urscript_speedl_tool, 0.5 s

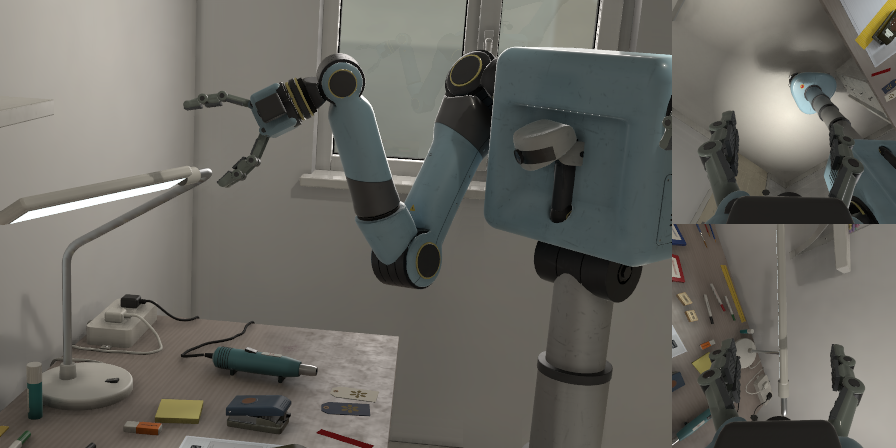R -189 198 1320, -88 48 -3, -47 -85 23, 104. L 431 127 966, 0 100 0, -63 0 78, 104. Camera 703, 1 23 97, 100 -5 0

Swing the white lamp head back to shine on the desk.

halt
